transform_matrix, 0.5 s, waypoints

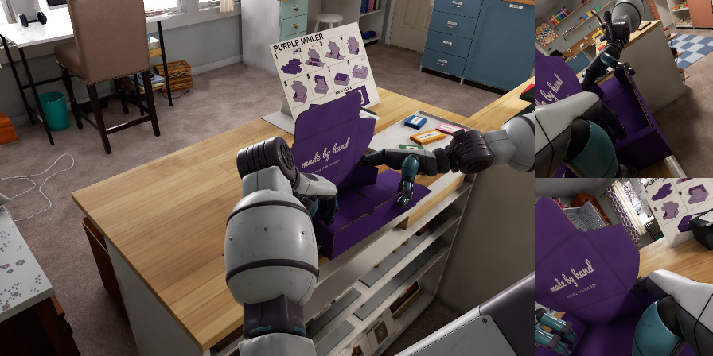R 540 -102 52, 7 90 -43, 100 -10 -3, 119, tips 23 -26 144, 31 143 145, 6 143 146. L 548 99 38, 1 -5 -100, -1 100 -5, 29, tips 21 -33 153, 30 -83 154, 6 -81 154. Base. Camera 105 647 652, 61 -56 -57, -68 -74 0
right matrix: 0.067 0.995 0.073 0.540 0.431 -0.095 0.898 -0.102 0.900 -0.028 -0.435 0.052; gripper: 0.119; thumb: 0.023 -0.026 0.144; index: 0.031 0.143 0.145; middle: 0.006 0.143 0.146
left matrix: -1.000 -0.013 0.009 0.548 -0.013 0.998 -0.054 0.099 -0.008 -0.055 -0.998 0.038; gripper: 0.029; thumb: 0.021 -0.033 0.153; index: 0.030 -0.083 0.154; middle: 0.006 -0.081 0.154
base: 0.000 0.000 0.000

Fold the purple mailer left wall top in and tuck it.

right matrix: 0.065 0.995 0.070 0.539 0.429 -0.091 0.899 -0.101 0.901 -0.028 -0.433 0.052; thumb: 0.023 -0.024 0.145; index: 0.031 0.135 0.148; middle: 0.006 0.143 0.147
left matrix: -1.000 -0.021 0.009 0.548 -0.022 0.998 -0.054 0.099 -0.008 -0.054 -0.998 0.038; gripper: 0.024; thumb: 0.022 -0.038 0.152; index: 0.030 -0.082 0.154
